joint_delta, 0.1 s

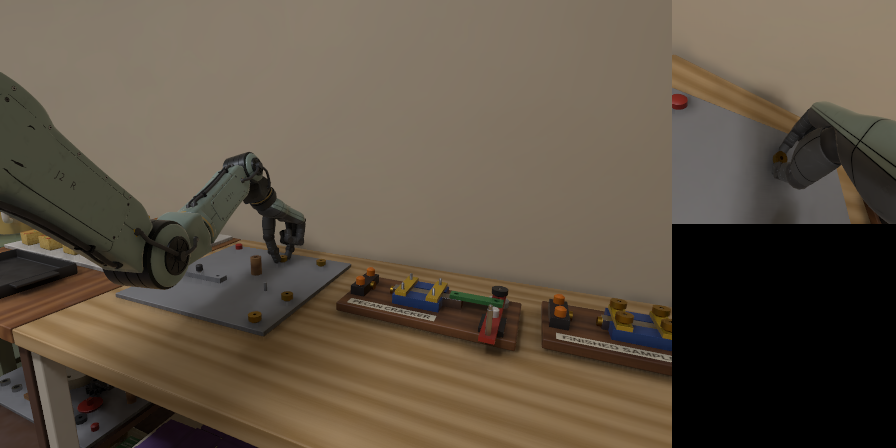R joints -13 41 70 -17 -78 28, 816 133 30, 0 0 -100, 96 -27 0, 6, tips 19 38 148, 21 75 150, 8 52 81, -13 49 72. Torso joints 577. Base. Camera -17 -432 362, 87 43 -24, 44 -90 0

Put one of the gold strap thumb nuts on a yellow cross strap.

R502501509502491496494t502515496i502486496m500500497r500501498
